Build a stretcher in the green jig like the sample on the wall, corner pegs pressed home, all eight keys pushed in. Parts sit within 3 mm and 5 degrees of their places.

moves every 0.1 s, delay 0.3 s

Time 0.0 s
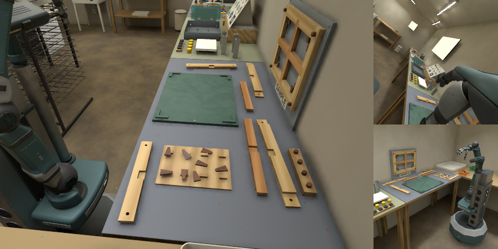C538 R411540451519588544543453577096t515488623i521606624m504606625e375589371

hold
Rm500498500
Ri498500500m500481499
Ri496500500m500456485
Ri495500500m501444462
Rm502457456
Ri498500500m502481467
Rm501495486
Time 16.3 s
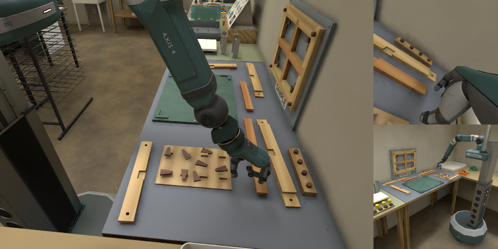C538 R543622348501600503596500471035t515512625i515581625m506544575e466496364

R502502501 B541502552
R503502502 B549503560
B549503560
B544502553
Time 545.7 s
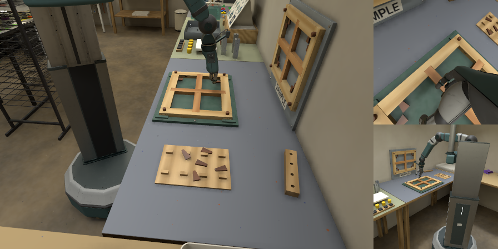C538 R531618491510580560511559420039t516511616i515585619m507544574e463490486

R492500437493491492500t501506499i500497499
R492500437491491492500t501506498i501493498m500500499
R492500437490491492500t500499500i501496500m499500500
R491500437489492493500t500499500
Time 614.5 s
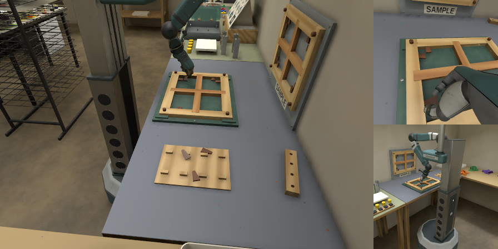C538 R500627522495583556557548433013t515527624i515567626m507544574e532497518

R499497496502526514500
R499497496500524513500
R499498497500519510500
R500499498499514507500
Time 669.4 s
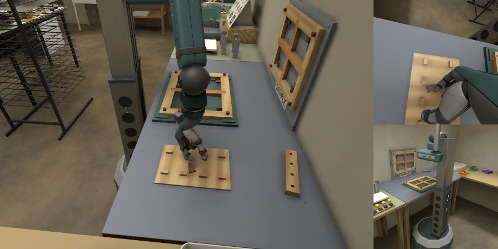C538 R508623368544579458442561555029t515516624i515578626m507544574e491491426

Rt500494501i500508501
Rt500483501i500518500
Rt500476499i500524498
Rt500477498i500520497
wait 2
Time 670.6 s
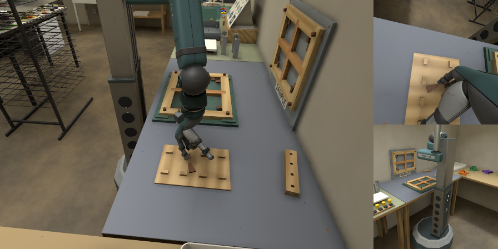C538 R508623368544580458442561555072t515488623i515606624m507544574e491491426

R507492552507495503500t500511494i500488490
R509498560508494503500t501511487i501488484
R509500561508492503500t501510485i501489486
R508500561509491504500t501511488i501490492
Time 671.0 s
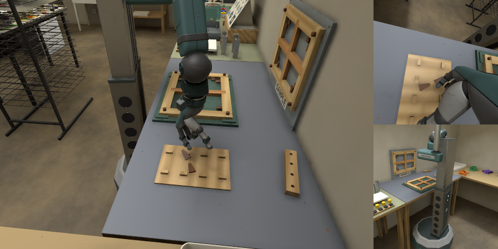C538 R510615379544582464439557555047t515504623i515588623m507544574e494479429

R507500561509491504500t501512494i501491498
R507500561508490504500t500504498i500499499
R507500561508489504500t501512496i502490496m500500498
R507500561508488505500t500501499i500498500m499500500
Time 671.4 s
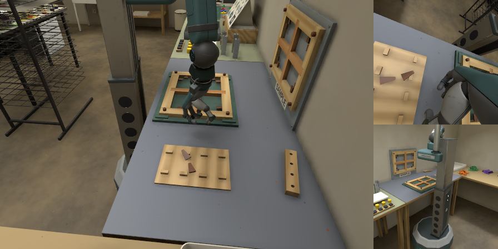C538 R515615405543587479431548554027t516517608i516574608m507544574e502472434

R507500560508487505500i500498501
R507500560508485505500t500499501i499501502
R507500560507484506500t501508498i502491497m500500499
R507500560507482506500t501501500i500501500m500500501
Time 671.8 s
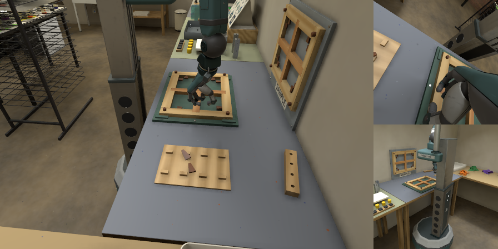C538 R519615432540592495420537547015t517526605i517567606m506544573e514470442

R506500559507480506500i500502500
R506500559506478507500m500500501
R507500559505477507500
R507500559505475507500
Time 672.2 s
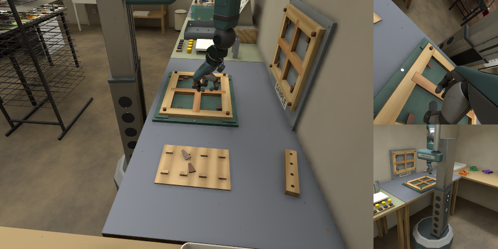C538 R523615456532594511409528531010t517529605i518564606m506544573e526470451

R508500559504473508500
R508500559503472508500
R508500558502472508500
R509501557502472508500
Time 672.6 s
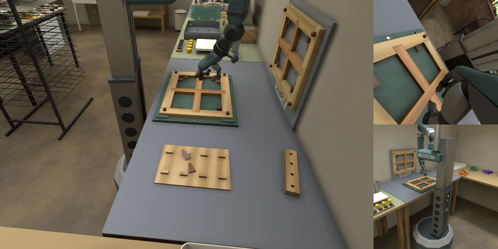C538 R526615482516595527401516500016t517525606i517568607m506544574e542472474

R509502554501474508500
R507510539501482506500
R504517521501490503500
R502513506501496501500
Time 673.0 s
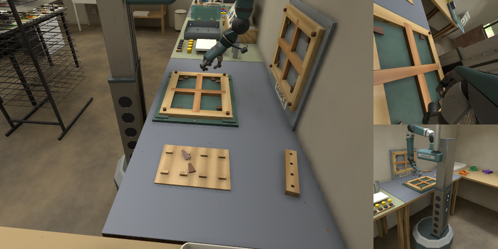C538 R529616511488594531410503456016t518525606i517569607m506544574e550477514

R502505500
hold
hold
hold
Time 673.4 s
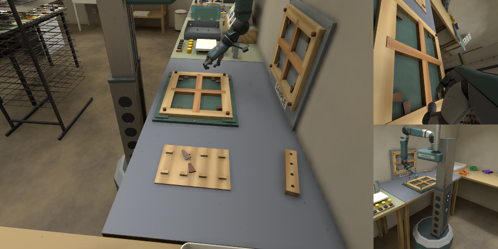C538 R531620520480594529417500444016t518525606i517569607m506544574e550483522

B498500495
B494500486
B488500476
B484500468
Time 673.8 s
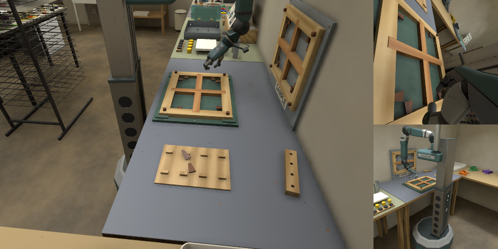C538 R531621519480594529417500444016t518525606i517569607m506544574e550483521

B480501461
B476501453
R500500499 B472501446
B469501439
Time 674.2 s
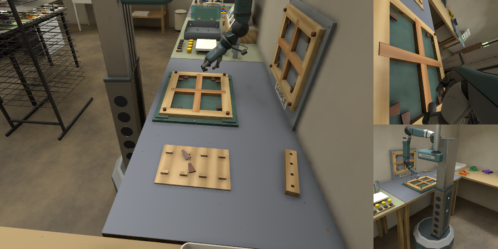C538 R526621512483594531413500451016t518525606i517569607m506544574e545483511

B467502432
B464502426
B463502423
B462503420
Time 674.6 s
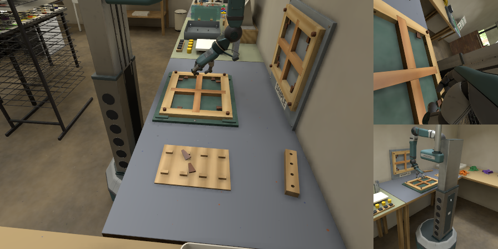C538 R514621499489594533405500467016t518525606i517569607m506544574e531483494

B462503417
B462503419
B463503422
B464503423
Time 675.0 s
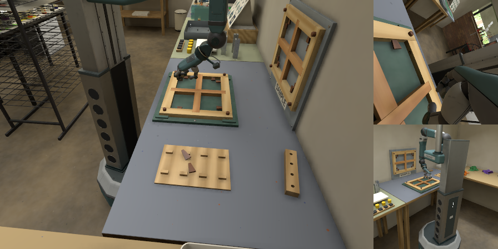C538 R494621485497594535400500491016t518525606i517569607m506544574e509483476

B466503428
R500500500 B468502434
B471502441
B475502447
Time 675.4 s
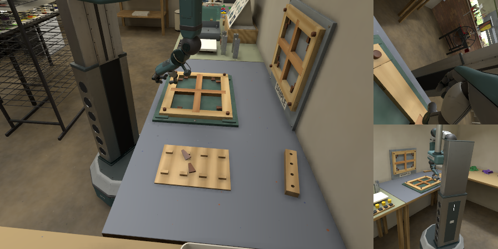C538 R472621477505594535401500514016t518525606i517569607m506544574e484483464

B479501455
B483501465
B487501473
B491501481
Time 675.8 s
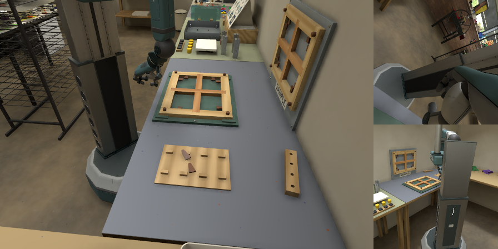C538 R454620474511594534405500532016t518525606i517569607m506544574e466483459

R501500500 B496501490
B503501492
B511501484
B519500469
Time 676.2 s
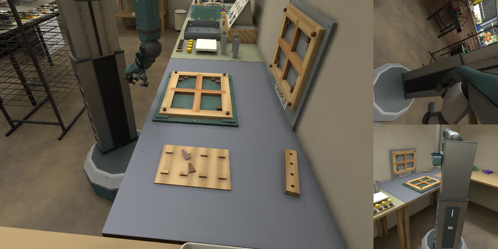C538 R447620474514594533408500538016t518525606i517569607m506544574e459483459

B527499453
B535498442
B542498434
B547497427
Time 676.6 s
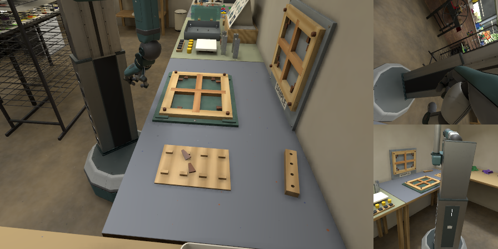C538 R448620468515594532409500542016t518525606i517569607m506544574e459483449

R499500499 B551496420
B554495416
B555495416
B556494416
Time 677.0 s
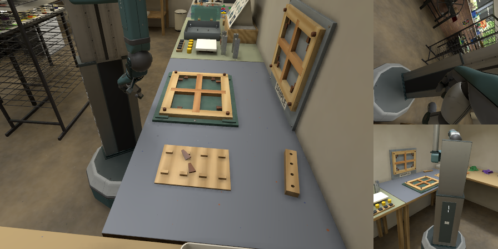C538 R445620444520594529418500558016t518525606i517569607m506544574e452483422

B555494419
B552495425
B548495433
B543496440
